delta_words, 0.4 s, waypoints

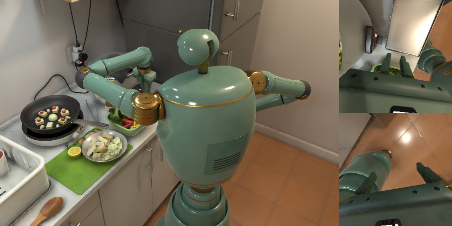R 391 1158 1252, 0 100 0, 91 0 41, 110. L -108 869 1304, 2 99 11, 84 5 -55, 25. Base. Camera 1869, 1 61 79, 100 -1 0

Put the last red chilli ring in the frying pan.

R right 0 tipaway 0 L right 78 down 41 away 122 tipaway 0 close 1 B500500500
